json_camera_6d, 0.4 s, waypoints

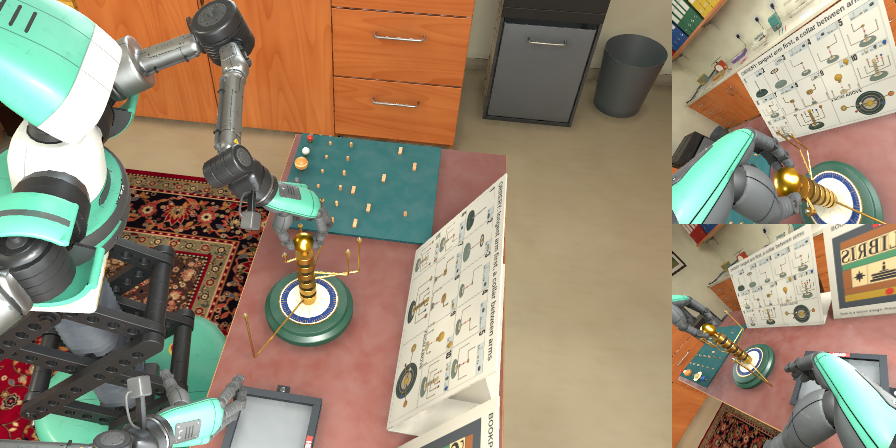R -214 249 1054, -13 -33 94, 97 16 19, 96, tips 15 -12 123, 21 106 124, 4 106 125, -13 107 122, -28 104 102. L -58 31 1183, 4 67 74, -97 19 -12, 28, tips 16 -24 124, 24 -66 125, 7 -68 125, -10 -41 58, -21 -40 53. Base. Camera 1869, -2 -67 -74
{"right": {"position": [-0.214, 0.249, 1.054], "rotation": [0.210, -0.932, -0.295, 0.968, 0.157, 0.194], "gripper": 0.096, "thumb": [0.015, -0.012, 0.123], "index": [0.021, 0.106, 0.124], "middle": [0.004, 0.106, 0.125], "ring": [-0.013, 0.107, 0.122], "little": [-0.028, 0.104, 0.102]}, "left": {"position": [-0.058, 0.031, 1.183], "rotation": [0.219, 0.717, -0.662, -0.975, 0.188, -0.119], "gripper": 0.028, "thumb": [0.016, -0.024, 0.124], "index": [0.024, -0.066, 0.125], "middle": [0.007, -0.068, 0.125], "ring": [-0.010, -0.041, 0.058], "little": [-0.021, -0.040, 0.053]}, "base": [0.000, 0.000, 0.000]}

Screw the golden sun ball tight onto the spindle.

{"right": {"position": [-0.214, 0.249, 1.053], "rotation": [0.205, -0.935, -0.289, 0.970, 0.154, 0.189], "gripper": 0.096, "thumb": [0.015, -0.012, 0.123], "index": [0.021, 0.106, 0.124], "middle": [0.004, 0.106, 0.125], "ring": [-0.013, 0.107, 0.122], "little": [-0.028, 0.104, 0.102]}, "left": {"position": [-0.058, 0.030, 1.184], "rotation": [-0.375, 0.702, -0.606, -0.926, -0.260, 0.273], "gripper": 0.014, "thumb": [0.014, -0.035, 0.122], "index": [0.023, -0.060, 0.123], "middle": [0.007, -0.063, 0.124], "ring": [-0.011, -0.042, 0.056], "little": [-0.021, -0.041, 0.051]}, "base": [0.000, 0.000, 0.000]}
